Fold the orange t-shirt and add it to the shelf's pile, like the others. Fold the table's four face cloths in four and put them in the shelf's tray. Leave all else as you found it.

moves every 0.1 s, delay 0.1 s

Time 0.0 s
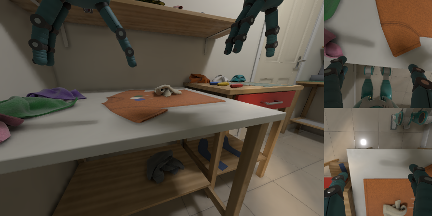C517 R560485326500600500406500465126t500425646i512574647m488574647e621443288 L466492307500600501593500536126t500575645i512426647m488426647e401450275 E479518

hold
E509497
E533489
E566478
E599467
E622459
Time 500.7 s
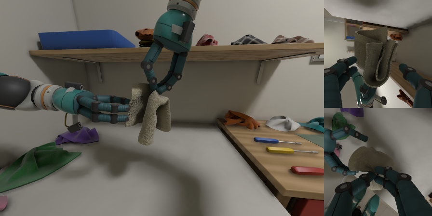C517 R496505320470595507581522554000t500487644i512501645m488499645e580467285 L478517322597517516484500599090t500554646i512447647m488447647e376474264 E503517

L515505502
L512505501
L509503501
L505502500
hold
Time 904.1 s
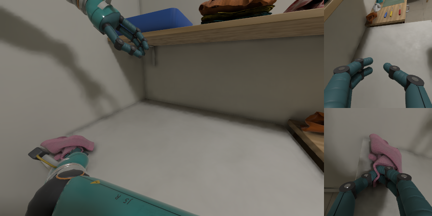C524 R426567309436543564551462577000t500490647i512505648m488506648e530523240 L484490340574567505473537411021t500520646i512481646m488481647e386435289 E526524

hold
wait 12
R503498500499500501500
R506496500498499501500
R510494501497499501500
R513492500496499501500
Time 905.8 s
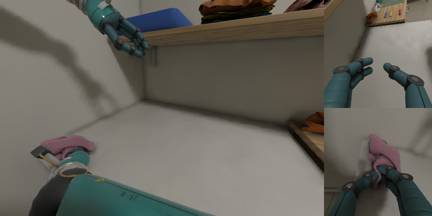C524 R428566309435543562551464578000t500492647i512506647m488506648e534522242 L484490340574567505473537411021t500520646i512481646m488481647e386435289 E526524

R515491500496499501500
R515490500496499501500
R516490501495499501500
R516490501495499502500e521484512
R516490500495499502500e520483511
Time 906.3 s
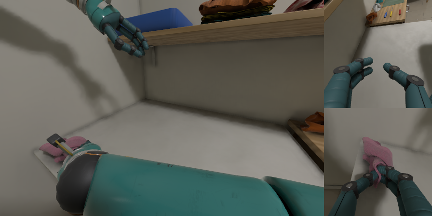C524 R437561309433547557550472582000t500492647i512506647m488506648e545516248 L484490340574567505473537411021t500520646i512481646m488481647e386435289 E526524

R515490500495499501500e519484510
R515490500495499500500
R515490500495499499500
R515488501496500499500
R515489500496501499500
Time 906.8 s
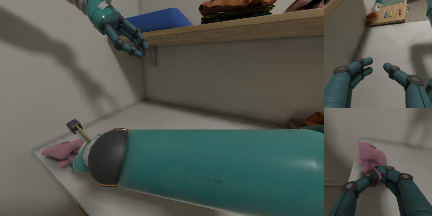C524 R445556308432552552549480585000t500492647i512506647m488506648e555507253 L484490340574567505473537411021t500520646i512481646m488481647e386435289 E526524

R515489500496501499500
R515489501496501498500
R515489501496500498500
R515489500496500498500
R515489500496501498500
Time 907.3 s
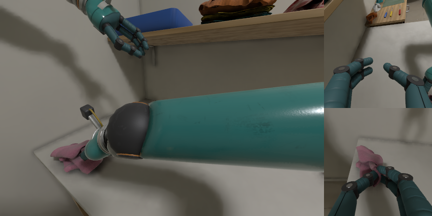C524 R453550308434558548549484586000t500492647i512506647m488506648e562497256 L484490340574567505473537411021t500520646i512481646m488481647e386436289 E526524

R515489500495501499500e511477505
R515488500495500499500
R515488500496500498500
R514489500496501498500
R514489501496501498500
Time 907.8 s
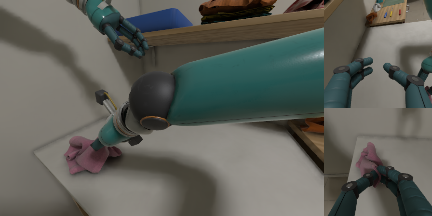C524 R463547307437564544550490586000t500492647i512506647m488506648e569488258 L485493340574567505473537411021t500520646i512481646m488481647e387438288 E526524

R514488500496500499500
R515488500496500499500
R515489500495501498500
R514489500495501498500
R514488501496500498500e507476500
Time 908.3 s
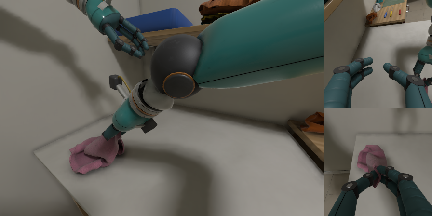C524 R470539308440569539550495586000t500492647i512506647m488506648e573474259 L484490340574567505473537411021t500520646i512481646m488481647e386436289 E526524

R514488500496500499500e507476499
R514488500496501499500
R514488500496501498500
R515488500497499496500
R514488500498498495500
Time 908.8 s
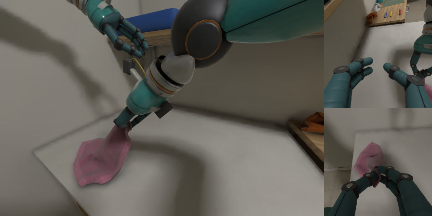C524 R478532308442574534551500586000t500492647i512506647m488506648e577463258 L484490340574567505473537411021t500520646i512481646m488481647e386436289 E526524

R514488500499498494500
R513488500499497494500
R514488500499497494500
R514488500499498494500
R513487500499498495500
